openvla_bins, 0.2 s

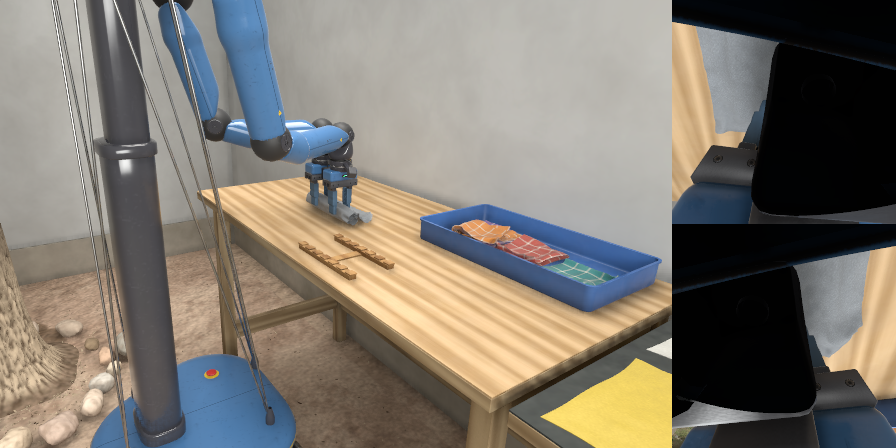R 11 -47 1502, -2 95 32, 84 -16 51, 38. L -48 -77 1590, -2 94 33, -85 16 -51, 38. Base. Camera 478, 1 -95 -32

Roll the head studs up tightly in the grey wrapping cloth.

128 124 127 128 128 128 89 128 124 127 128 128 128 87 128 128 128
